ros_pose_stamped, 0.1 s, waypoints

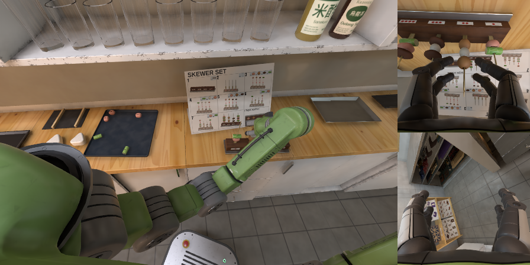R 215 -616 100, -44 -61 -66, -1 74 -67, 126, tips 18 -74 147, 18 74 147, -18 74 147, -18 -74 147. L 580 -61 144, 54 20 -82, -35 94 -1, 39, tips 19 28 146, 18 -27 147, -18 -27 146, -18 27 147. Base. Head 19 52. Camera 104 23 666, 58 21 -79, 33 -94 0
right_pose: {position: {x: 0.2150, y: -0.6160, z: 0.1002}, orientation: {x: -0.077, y: -0.907, z: 0.354, w: 0.214}}
right_gripper: {position: 0.1261}
right_thumb: {thumb_x: 0.0184, thumb_y: -0.0739, thumb_z: 0.1467}
right_index: {index_x: 0.0184, index_y: 0.0738, index_z: 0.1467}
right_middle: {middle_x: -0.0184, middle_y: 0.0738, middle_z: 0.1467}
right_ring: {ring_x: -0.0184, ring_y: -0.0737, ring_z: 0.1467}
left_pose: {position: {x: 0.5798, y: -0.0610, z: 0.1438}, orientation: {x: -0.173, y: 0.938, z: 0.052, w: 0.296}}
left_gripper: {position: 0.0387}
left_thumb: {thumb_x: 0.0187, thumb_y: 0.0276, thumb_z: 0.1463}
left_index: {index_x: 0.0184, index_y: -0.0271, index_z: 0.1469}
left_middle: {middle_x: -0.0184, middle_y: -0.0272, middle_z: 0.1465}
left_ring: {ring_x: -0.0184, ring_y: 0.0271, ring_z: 0.1465}
base: {forward: 0.0000, left: 0.0000, turn_left: 0.000}
head: {pan: 0.340, tilt: 0.912}

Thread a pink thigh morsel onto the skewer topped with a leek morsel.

right_pose: {position: {x: 0.2146, y: -0.6156, z: 0.1006}, orientation: {x: -0.077, y: -0.909, z: 0.353, w: 0.207}}
right_thumb: {thumb_x: 0.0184, thumb_y: -0.0738, thumb_z: 0.1467}
right_index: {index_x: 0.0184, index_y: 0.0736, index_z: 0.1467}
right_middle: {middle_x: -0.0184, middle_y: 0.0736, middle_z: 0.1467}
right_ring: {ring_x: -0.0184, ring_y: -0.0736, ring_z: 0.1467}
left_pose: {position: {x: 0.5278, y: -0.0593, z: 0.1540}, orientation: {x: -0.179, y: 0.936, z: 0.055, w: 0.298}}
left_gripper: {position: 0.0432}
left_thumb: {thumb_x: 0.0187, thumb_y: 0.0296, thumb_z: 0.1463}
left_index: {index_x: 0.0184, index_y: -0.0301, index_z: 0.1459}
left_middle: {middle_x: -0.0184, middle_y: -0.0300, middle_z: 0.1463}
left_ring: {ring_x: -0.0184, ring_y: 0.0300, ring_z: 0.1464}
base: {forward: -0.0001, left: -0.0009, turn_left: -0.001}
head: {pan: 0.358, tilt: 0.907}
